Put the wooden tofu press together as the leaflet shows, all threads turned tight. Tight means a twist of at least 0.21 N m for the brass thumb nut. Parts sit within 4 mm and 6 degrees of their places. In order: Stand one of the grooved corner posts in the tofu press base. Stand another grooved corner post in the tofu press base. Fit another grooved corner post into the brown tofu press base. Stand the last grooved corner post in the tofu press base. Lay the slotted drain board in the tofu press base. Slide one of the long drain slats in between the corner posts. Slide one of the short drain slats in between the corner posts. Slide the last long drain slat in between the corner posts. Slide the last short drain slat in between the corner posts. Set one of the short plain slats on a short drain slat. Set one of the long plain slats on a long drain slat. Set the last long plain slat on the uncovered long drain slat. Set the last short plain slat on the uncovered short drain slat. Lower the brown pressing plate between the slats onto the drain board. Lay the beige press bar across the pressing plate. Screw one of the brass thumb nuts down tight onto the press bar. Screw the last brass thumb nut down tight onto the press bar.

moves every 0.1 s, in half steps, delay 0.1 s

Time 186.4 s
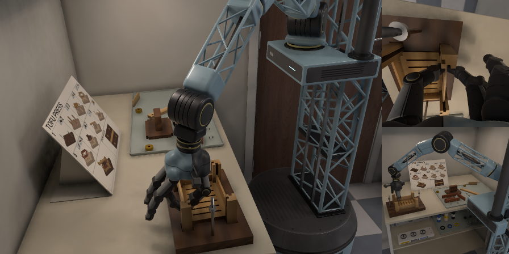C528 R488655427490599500402490483000t500488675i530595676m500511677r470595676e555521503

R500506500
hold
R500500502
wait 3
R502498500t500513494m500478489
Rt500500501m500499500
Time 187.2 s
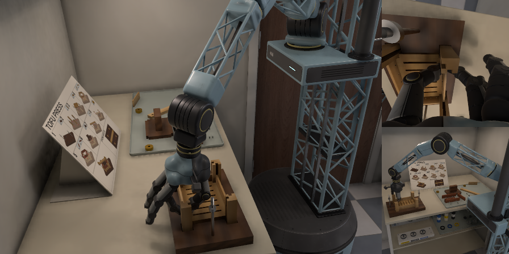C528 R488657427489599500402490483000t500488675i530595676m500511677r470595676e555522503

R500498500t500499500m500501500
hold
Rt500499499m500500499
Ri500502499m500500499r500502499
Rt500496499m500503499
